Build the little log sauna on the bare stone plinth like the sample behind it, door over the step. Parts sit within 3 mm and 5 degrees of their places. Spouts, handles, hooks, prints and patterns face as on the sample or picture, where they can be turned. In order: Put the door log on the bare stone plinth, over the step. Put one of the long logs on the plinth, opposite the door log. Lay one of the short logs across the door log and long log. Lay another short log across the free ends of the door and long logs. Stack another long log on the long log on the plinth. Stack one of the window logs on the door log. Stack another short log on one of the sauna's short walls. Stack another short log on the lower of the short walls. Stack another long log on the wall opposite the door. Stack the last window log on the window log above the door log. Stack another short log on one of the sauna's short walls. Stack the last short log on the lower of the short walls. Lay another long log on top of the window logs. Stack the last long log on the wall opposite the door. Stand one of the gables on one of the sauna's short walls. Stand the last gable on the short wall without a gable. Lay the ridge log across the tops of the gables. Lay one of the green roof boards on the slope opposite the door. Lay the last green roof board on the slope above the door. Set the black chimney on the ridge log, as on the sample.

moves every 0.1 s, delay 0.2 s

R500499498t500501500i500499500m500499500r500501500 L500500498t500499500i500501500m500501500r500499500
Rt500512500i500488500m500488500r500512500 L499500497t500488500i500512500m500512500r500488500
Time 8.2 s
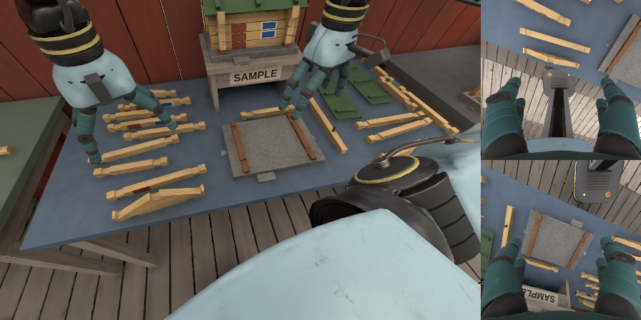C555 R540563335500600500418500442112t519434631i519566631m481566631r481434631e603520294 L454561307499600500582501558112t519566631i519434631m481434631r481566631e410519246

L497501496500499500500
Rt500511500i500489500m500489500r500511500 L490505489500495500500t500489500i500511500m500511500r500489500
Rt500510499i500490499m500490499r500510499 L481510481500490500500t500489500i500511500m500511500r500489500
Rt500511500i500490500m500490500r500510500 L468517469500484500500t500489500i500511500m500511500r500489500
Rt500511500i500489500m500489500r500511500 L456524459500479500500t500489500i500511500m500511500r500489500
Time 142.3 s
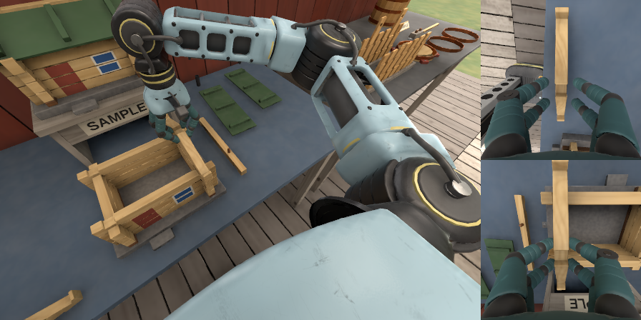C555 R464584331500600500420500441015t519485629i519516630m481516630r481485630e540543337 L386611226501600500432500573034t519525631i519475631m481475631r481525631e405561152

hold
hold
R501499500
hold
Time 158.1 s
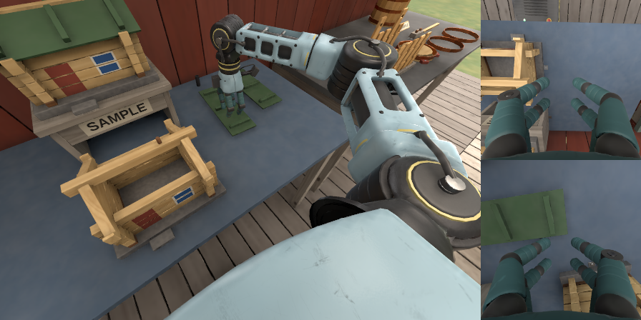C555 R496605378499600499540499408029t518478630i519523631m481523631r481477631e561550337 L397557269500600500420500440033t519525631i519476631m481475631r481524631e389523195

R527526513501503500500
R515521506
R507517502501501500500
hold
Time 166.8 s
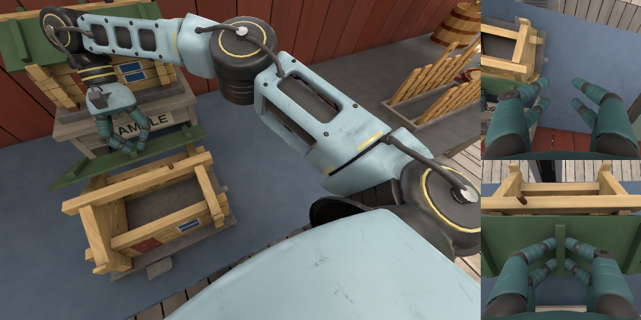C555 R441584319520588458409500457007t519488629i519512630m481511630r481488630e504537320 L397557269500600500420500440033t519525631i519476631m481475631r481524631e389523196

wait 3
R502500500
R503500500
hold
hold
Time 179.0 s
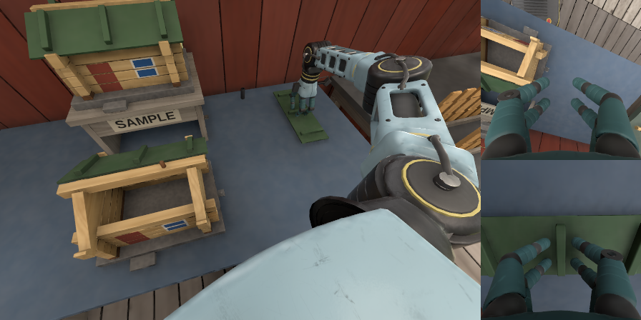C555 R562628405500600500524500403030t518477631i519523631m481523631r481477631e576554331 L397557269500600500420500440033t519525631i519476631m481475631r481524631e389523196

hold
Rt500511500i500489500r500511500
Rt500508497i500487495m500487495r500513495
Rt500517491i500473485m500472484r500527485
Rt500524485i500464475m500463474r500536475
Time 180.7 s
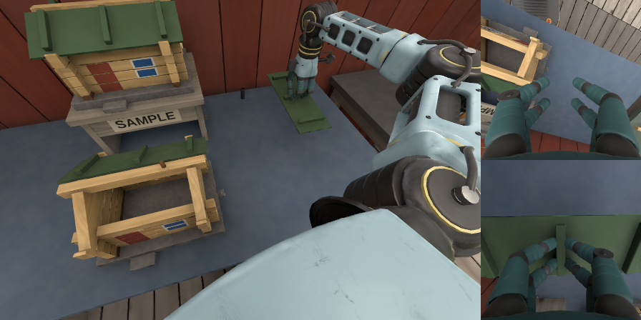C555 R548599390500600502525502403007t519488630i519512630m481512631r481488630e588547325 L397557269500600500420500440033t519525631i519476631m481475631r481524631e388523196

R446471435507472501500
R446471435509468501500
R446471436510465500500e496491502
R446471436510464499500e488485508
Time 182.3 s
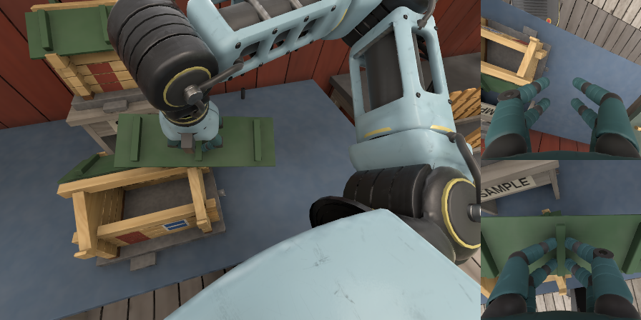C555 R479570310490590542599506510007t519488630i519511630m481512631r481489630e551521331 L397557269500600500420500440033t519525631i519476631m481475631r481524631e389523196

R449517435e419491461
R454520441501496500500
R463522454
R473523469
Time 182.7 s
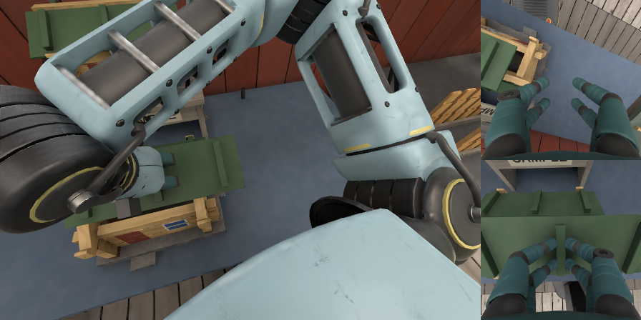C555 R462574290489588546597499525007t519488630i519511630m481512631r481488630e522515322 L397557269500600500420500440033t519525631i519476631m481475631r481524631e389523196

R483522484
R491519495
R497513500
R500507501
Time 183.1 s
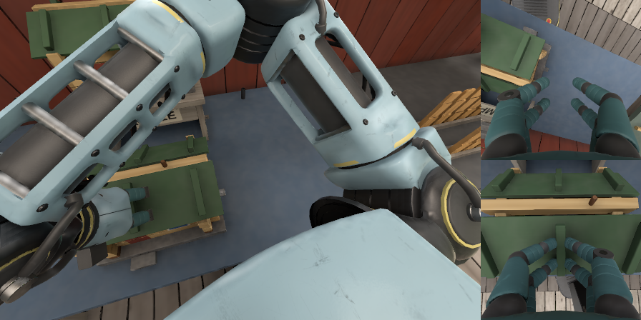C555 R453581280488588546597499526007t519488630i519511630m481512631r481488630e508516313 L397557269500600500420500440033t519525631i519476631m481475631r481524631e389523196

hold
hold
hold
hold
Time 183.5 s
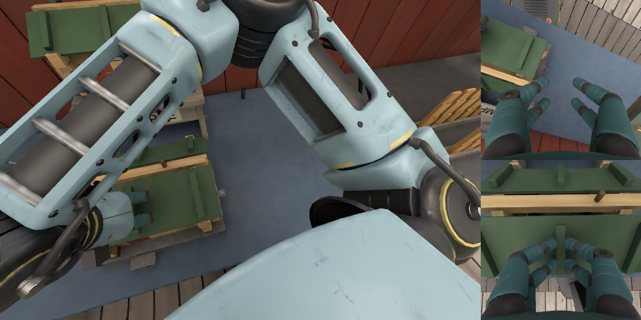C555 R452584281488588546596500526007t519488630i519511630m481512631r481488630e506518313 L397557269500600500420500440033t519525631i519476631m481475631r481524631e389523196

R501499500
R501500501
R501502502499500499500
R501506505499501499500
R501509507499501498500
R501510508t500525486r500540469
R501509507500501499500
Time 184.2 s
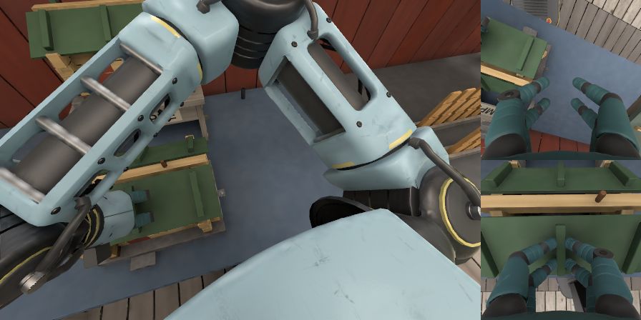C555 R452585281488589545596499526007t519488630i519511630m481512631r481488630e506519313 L397557269500600500420500440033t519525631i519476631m481475631r481524631e389523196

R500509505
R500508504
R500507503
R501506502
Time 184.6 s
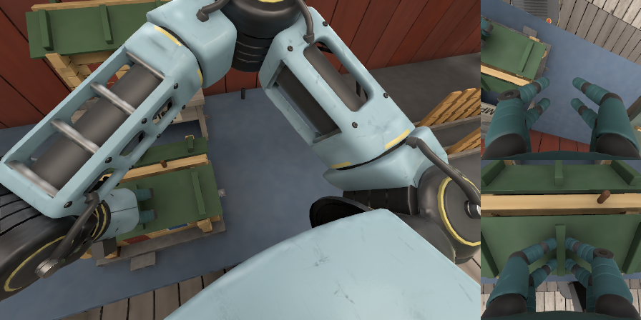C555 R452588284490589545597498525007t519488630i519511630m481512631r481489630e506520314 L397557269500600500420500440033t519525631i519476631m481475631r481524631e389523196

R501504501
R502502500
hold
hold
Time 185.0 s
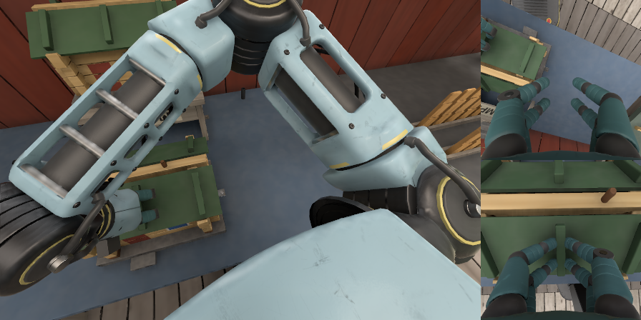C555 R451590284490589545597498525007t519488630i519511630m481512631r481489630e506521315 L397557269500600500420500440033t519525631i519476631m481475631r481524631e389523196

hold
Rt500513494i500477487m500476487r500523487
Rt500501500i500501500m500499500r500499500
Rt500498500i500502500m500502500r500498500
R501499499t500496500i500504500m500504500r500496500
R502497498t500489500i500511500m500512499r500489500
R502491496t500486500i500514500m500514499r500486500
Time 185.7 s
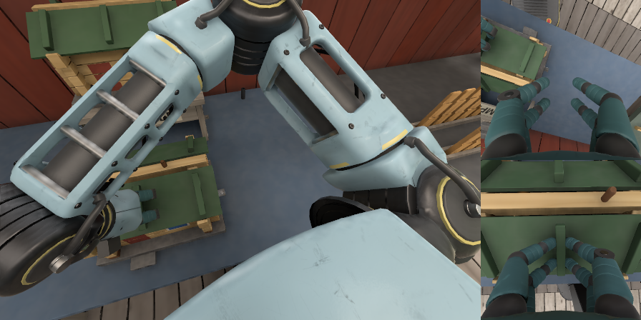C555 R451590284490589545597498525011t519487630i519514631m481513631r481486631e506521315 L397557269500600500420500440033t519525631i519476631m481475631r481524631e389523196

R505478492t500491501i500510500m500510500r500490500
R509466491499500500500t500497501i500504500m500504500
R516459499498501500500r500499500
R523460513496503500500
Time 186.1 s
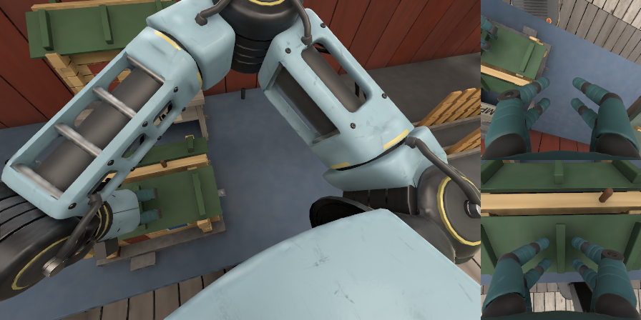C555 R452588283490589545597498525035t519474630i519525631m481525631r481475631e506520314 L397557269500600500420500440033t519525631i519476631m481475631r481524631e389523196

R531470534494504501500
R536482552493505501500
R539493565492506501500
R541499571492506500500
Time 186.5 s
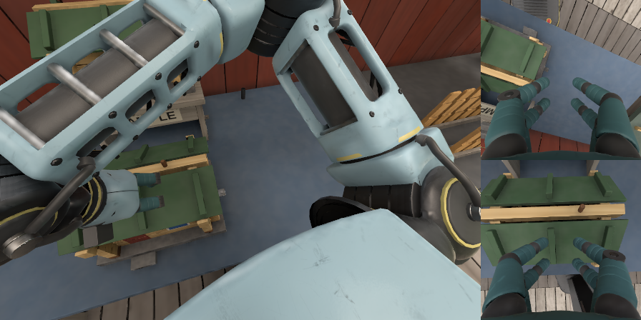C555 R457576286490590542597500523035t519475631i519525631m481526631r481474631e515516319 L397557269500600500420500440033t519525631i519476631m481475631r481524631e389523196

R541504573492507500500
R541508574492507500500
R540512575493507500500e570527513
R539516575493507499500e564527507
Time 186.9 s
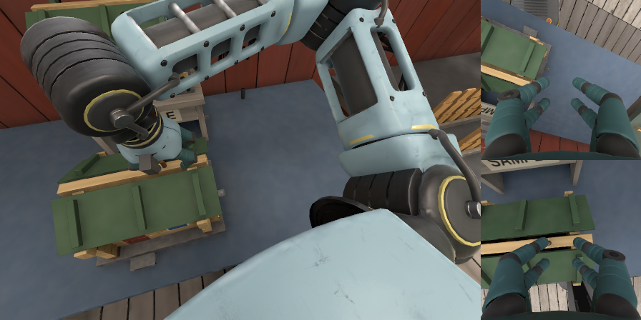C555 R469574307492594534598503517035t519475631i519525631m481526631r481474631e537522331 L397557269500600500420500440033t519525631i519476631m481475631r481524631e389523196

R538521574493506499500e555527502
R537525573492506499500e547526499
R536529572492507499500
R534533572493507499500
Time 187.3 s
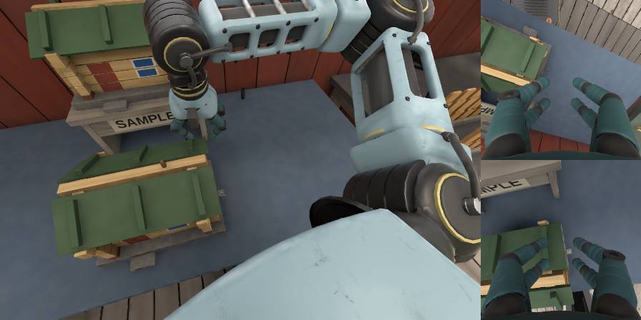C555 R481579330494597525599504510035t519475631i519525631m481526631r481474631e558531334 L397557269500600500420500440033t519525631i519476631m481475631r481524631e389523196

R533536571493507499500
R532538571493507499500
R533539570493507499500
R533538570493507499500
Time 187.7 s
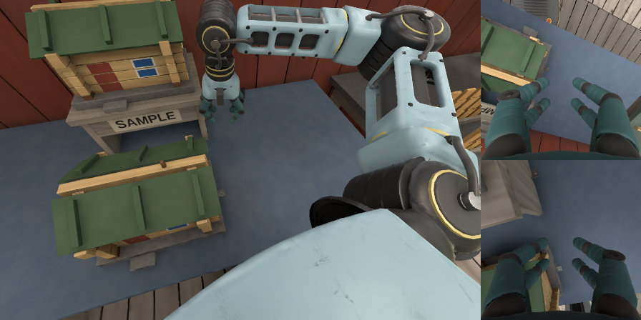C555 R491588353496599516600504502035t519475631i519525631m481526631r481474631e569538333 L397557269500600500420500440033t519525631i519476631m481475631r481524631e389523196

R533537570494506499500
R533534569494506499500
R531530564495506499500
R528525557495506499500
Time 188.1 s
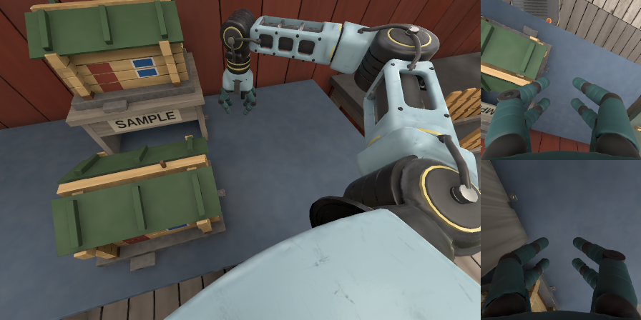C555 R500600375498600507600503494035t519475631i519525631m481526631r481474631e569544334 L397557269500600500420500440033t519525631i519476631m481475631r481524631e389523196

R522523543
R515522529499503499500
R509520515500501499500
R505516507
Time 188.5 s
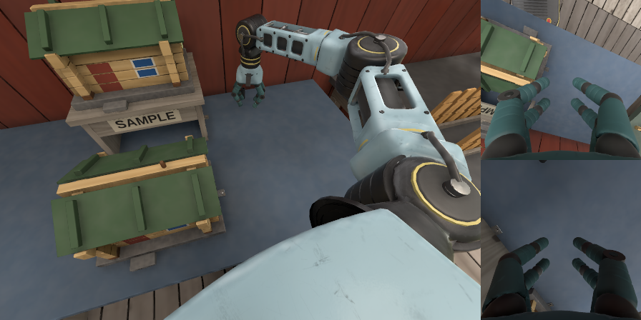C555 R509609394499600500599501488035t519475631i519525631m481526631r481474631e561548336 L397557269500600500420500440033t519525631i519476631m481475631r481524631e389523195

R502510502
hold
hold
hold
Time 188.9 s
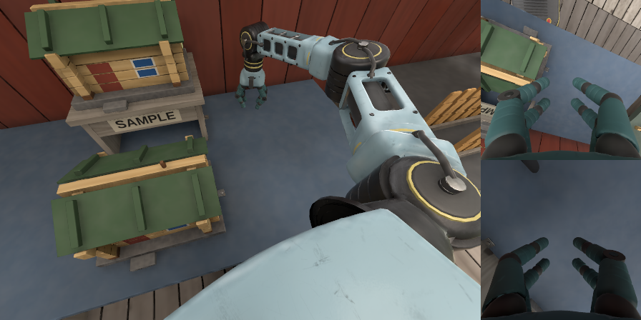C555 R511614398499600499599500487035t519475631i519525631m481526631r481474631e557550337 L397557269500600500420500440033t519525631i519476631m481475631r481524631e389523195

hold
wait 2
B503499500
B513495500
B526490501
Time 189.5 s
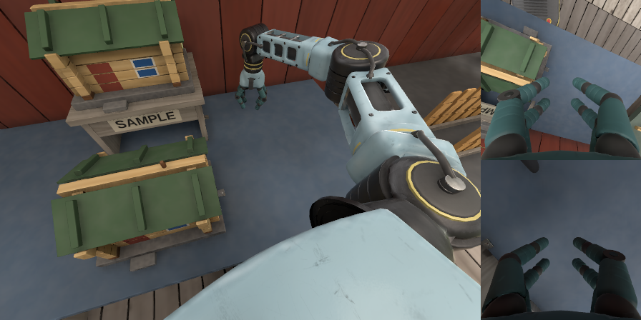C555 R511615398500600500599500487035t519475631i519525631m481526631r481474631e557551337 L397557269500600500420500440033t519525631i519476631m481475631r481524631e389523195

B538486501
B544484501
B546484501
B541485501
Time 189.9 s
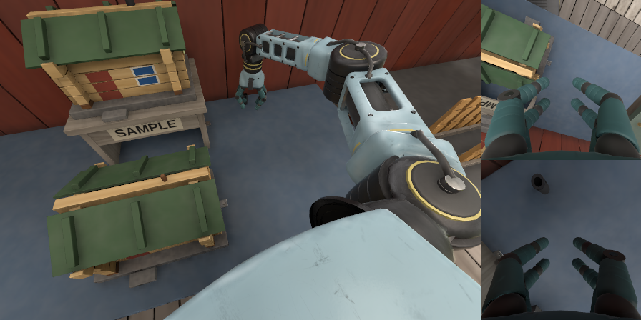C555 R511615399500600500599500487035t519475631i519525631m481526631r481474631e557551336 L397557270500600500420500440033t519525631i519476631m481475631r481524631e389523194

B532488501
B519493501
hold
hold
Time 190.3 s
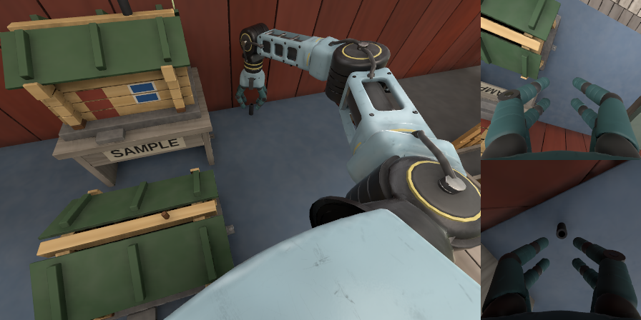C555 R512615398500600499599500487035t519475631i519525631m481526631r481474631e558550334 L397557268500600500420500440033t519525631i519476631m481475631r481524631e390523193

hold
R500500499
hold
hold
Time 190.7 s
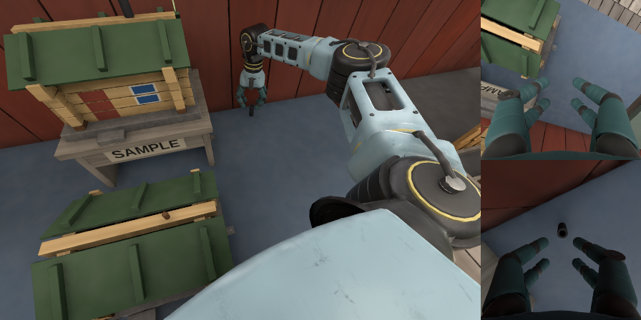C555 R511614399500600500599501487035t519475631i519525631m481526631r481474631e557550338 L397557269500600500420500440033t519525631i519476631m481475631r481524631e389523196

hold
hold
hold
hold
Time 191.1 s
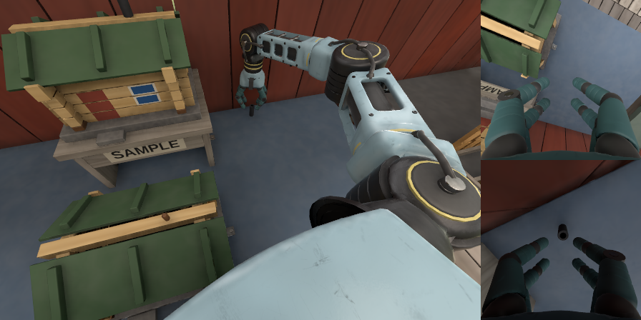C555 R511615398500600500599500487035t519475631i519525631m481526631r481474631e557551337 L397557269500600500420500440033t519525631i519476631m481475631r481524631e389523195

hold
hold
hold
hold
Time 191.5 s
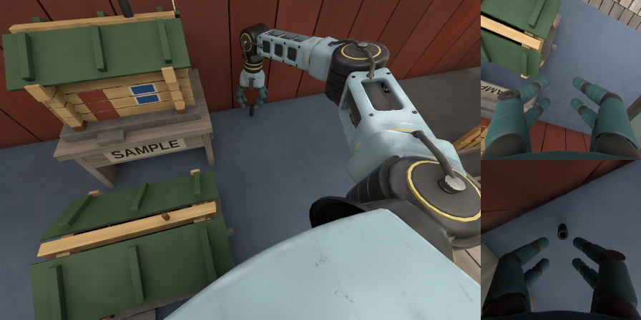C555 R511615398500600500599500487035t519475631i519525631m481526631r481474631e557551337 L397557269500600500420500440033t519525631i519476631m481475631r481524631e389523195

R501501499
R502504500
R503507500
R503508501
R503509500
R502510500
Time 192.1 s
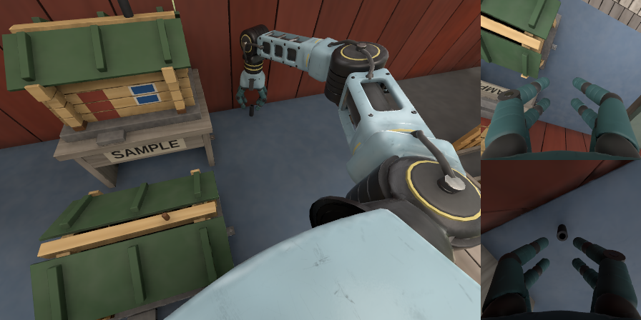C555 R512616399500600500599500487035t519475631i519525631m481526631r481474631e557551337 L397557269500600500420500440033t519525631i519476631m481475631r481524631e389523195

R501512499
R500513499
R500511499
R500508499
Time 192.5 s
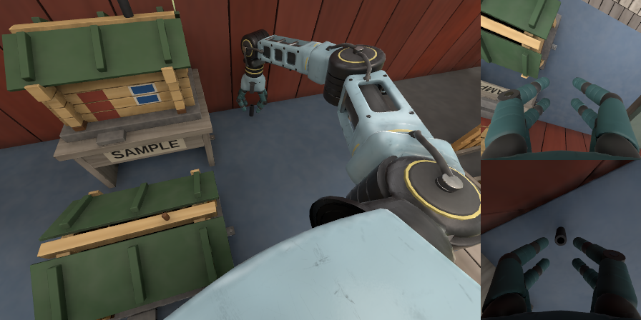C555 R512620399500600500599500487035t519475631i519525631m481526631r481474631e557552337 L397557269500600500420500440033t519525631i519476631m481475631r481524631e389523195

hold
R501502498
hold
hold
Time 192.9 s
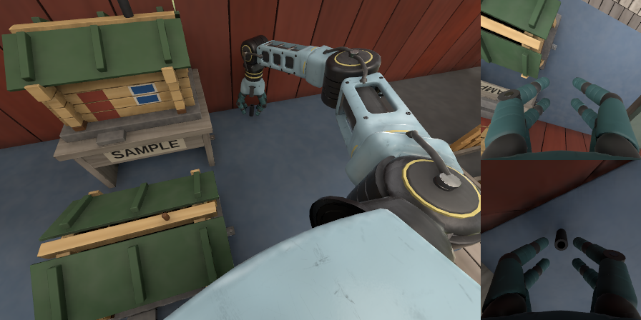C555 R512623399500600500599500487035t519475631i519525631m481526631r481474631e556554337 L397557269500600500420500440033t519525631i519476631m481475631r481524631e389523195

hold
Rt500506500i500494500m500495500r500505500
Rt500511500i500489500m500489500r500511500
Rt500508500m500489500r500511500
Rt500506500i500495500m500496500r500504500
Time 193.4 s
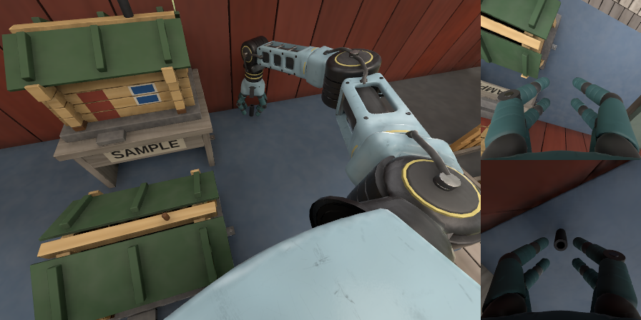C555 R512623399500600500599500487033t519476631i519525631m481525631r481475631e556554337 L397557269500600500420500440033t519525631i519476631m481475631r481524631e389523195

Rt500503500i500497500m500496500r500504500
Rt500503499i500496499m500497499r500503499
Rt500505498i500491497m500493498r500507498
hold
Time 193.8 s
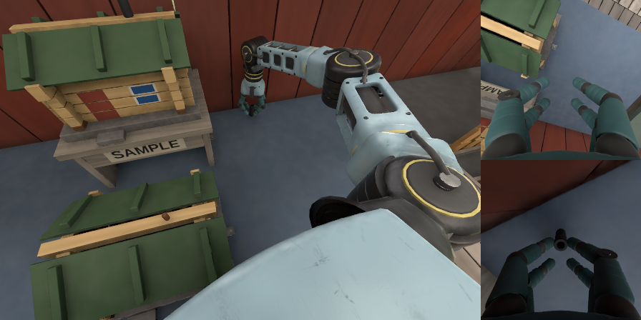C555 R512623399500600500599500487016t519484632i519517631m481517631r481483631e556554337 L397557269500600500420500440033t519525631i519476631m481475631r481524631e389523195

R500498499t500506498i500491497m500494498r500506498
R500494499
R500487498
R500475494
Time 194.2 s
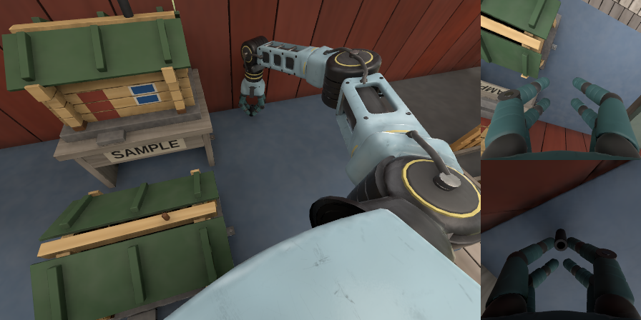C555 R512623399500600500599500487014t519485631i519515631m481510629r481489629e556554337 L397557269500600500420500440033t519525631i519476631m481475631r481524631e389523195

R499464487
R498460474500498500500
R497463459500497500500
R495467443500495500500
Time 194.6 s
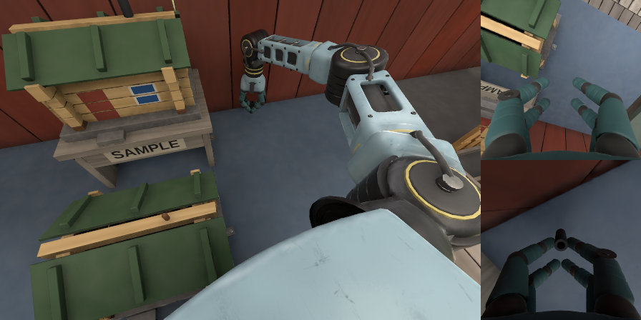C555 R512617398500600500599500487014t519486631i519515631m481508628r481492628e559551337 L397557269500600500420500440033t519525631i519476631m481475631r481524631e389523195

R494469431500494500500
R492470424499494500500
R490470421499494500500
R488470420498493500500
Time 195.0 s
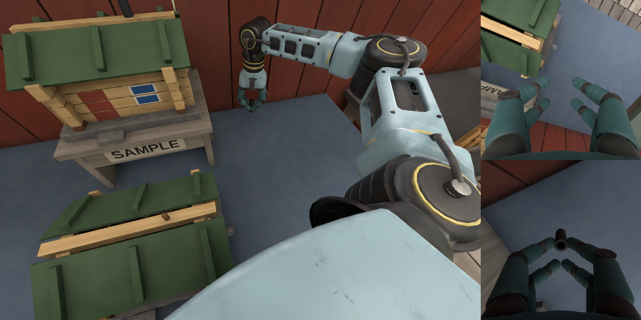C555 R511606383500600501600500492014t519486631i519515631m481508628r481492628e571547334 L397557269500600500420500440033t519525631i519476631m481475631r481524631e389523195

R486470420498493500500
R485470420498493499500e506488496
R483471421499493499500
R480470421499493499500
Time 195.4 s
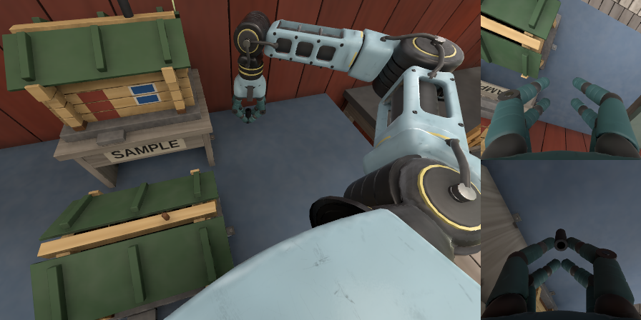C555 R507596358499600501600501499014t519486631i519515631m481508628r481492628e579545330 L397557269500600500420500440033t519525631i519476631m481475631r481524631e389523196

R478470422498493500500
R475470423498494500500
R473470424498493500500
R470471425498493500500e454472509
